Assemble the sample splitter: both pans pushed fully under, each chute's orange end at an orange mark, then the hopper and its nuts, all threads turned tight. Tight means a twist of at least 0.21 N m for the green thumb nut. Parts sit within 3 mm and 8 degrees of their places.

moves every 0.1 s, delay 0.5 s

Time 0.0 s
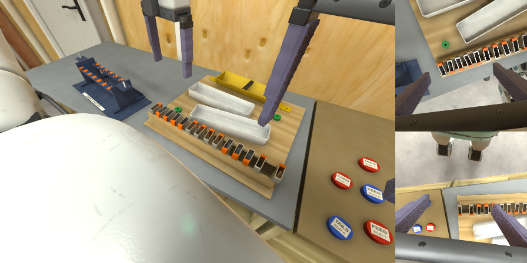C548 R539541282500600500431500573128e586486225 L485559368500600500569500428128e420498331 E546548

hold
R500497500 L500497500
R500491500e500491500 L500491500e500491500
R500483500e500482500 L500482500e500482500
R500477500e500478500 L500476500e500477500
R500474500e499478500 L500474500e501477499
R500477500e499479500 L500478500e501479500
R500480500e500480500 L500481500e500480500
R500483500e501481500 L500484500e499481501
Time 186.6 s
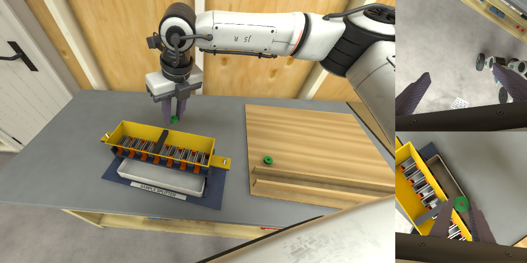C548 R478589344482597514578506562030e562527325 L387581229500600500583500555128e402510156 E483548

R458499495505488503500
R470504497504491502500
R481508498502495501500
R490509500501498501500
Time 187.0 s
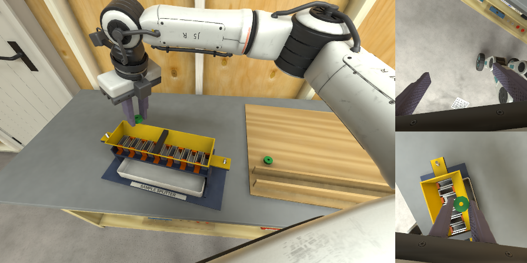C548 R452585341475596514559504580030e541527322 L387581229500600500583500555128e402510156 E483548

R496507500
R500505500
R500504500500499500500
R500503500
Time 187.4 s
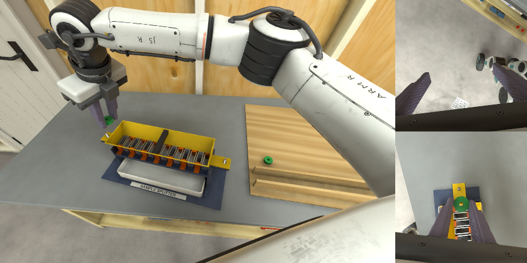C548 R435586338470594515545500589030e529528318 L387581229500600500583500555128e402510156 E483548

R500503500
R500503500
R500502500
R500501500
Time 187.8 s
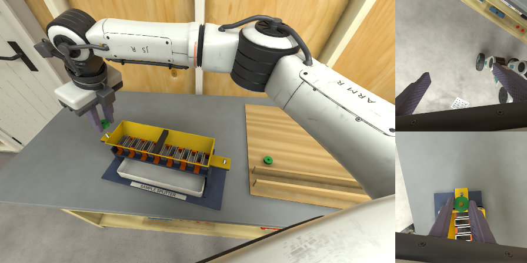C548 R434589338469594515544500590030e529530317 L387581229500600500583500555128e402510156 E483548

hold
hold
R494504503
R488509507499501499500
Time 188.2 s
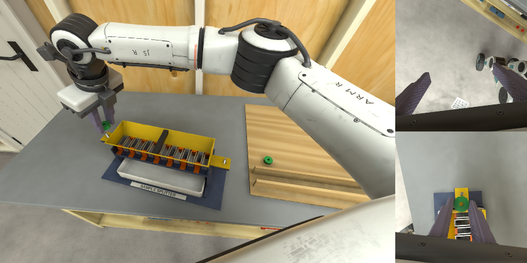C548 R434590338469594515544500590030e529530318 L387581229500600500583500555128e402510156 E483548

R487511507499501498500
R489511505
R494512503
R498512502500500500500
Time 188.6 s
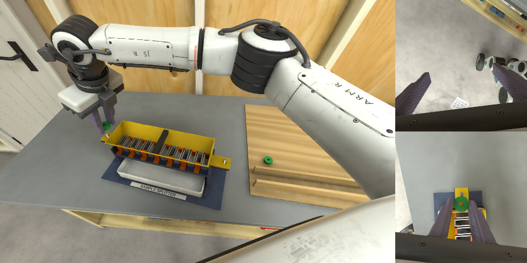C548 R433591339469594515543500590030e527531317 L387581229500600500583500555128e402510156 E483548

R500511501
R500511500
R500512500
R500511500
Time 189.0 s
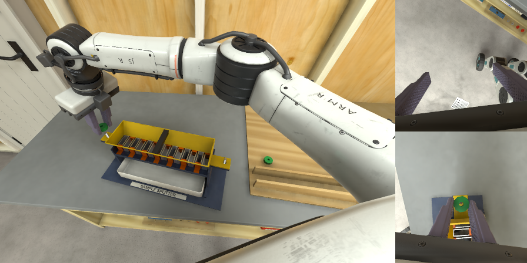C548 R428596341471595514544500590030e520534313 L387581229500600500583500555128e402510156 E483548

R500507500
hold
hold
R500501500500500500512
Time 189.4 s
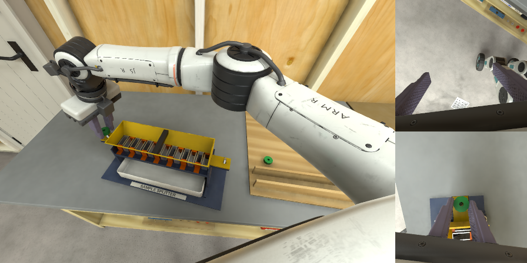C548 R428601341471595514544500590030e520536313 L387581229500600500583500555128e402510156 E483548

hold
hold
hold
hold
hold
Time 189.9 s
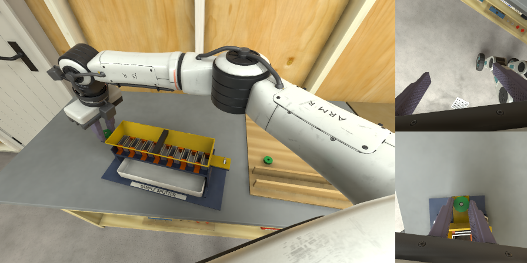C548 R428603341471595514544500590030e520537313 L387581229500600500583500555128e402510156 E483548

R501491500
R503475500500499499500
R514466499501496498506
R529467499502491497500
R541476499502487496500
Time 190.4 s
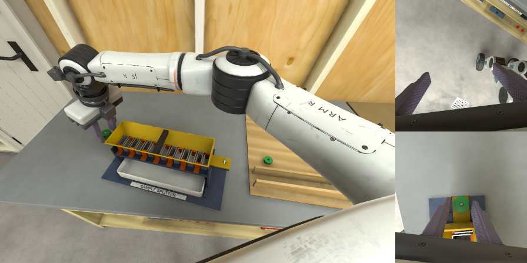C548 R428603341471595514544500590042e520537313 L387581229500600500583500555128e402510156 E483548

R546486498502486495500
R548495497502485495500
R548500497502485495500
R549503498501485495500
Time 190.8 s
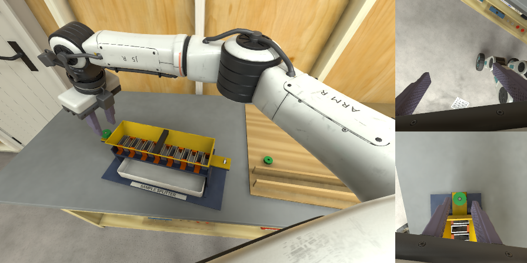C548 R437589341473595514535497593042e526530316 L387581229500600500583500555128e402510156 E483548

R549504498501485495500
R549504497501485495500
R548503497501485495500e540497501
R548503497501485495500
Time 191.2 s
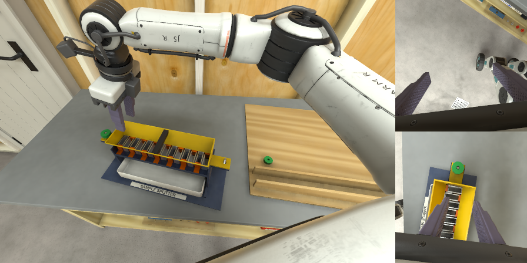C548 R458587340477597512514491599048e545527323 L387581229500600500583500555128e402510156 E483548

R548503498501485495500
R548503498501485495500
R548502497501485495500
R548502497500485495500
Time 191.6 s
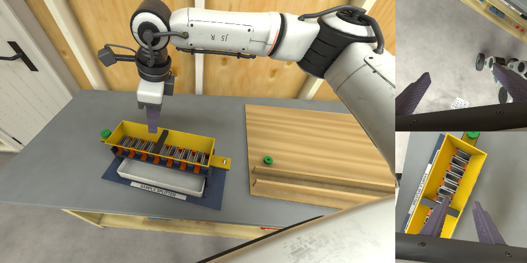C548 R476588339480597510493489599048e564527325 L387581229500600500583500555128e402510156 E483548

R548502498500485495500
R547503498500485496500
R548503498500485496500
R548503497500485496500
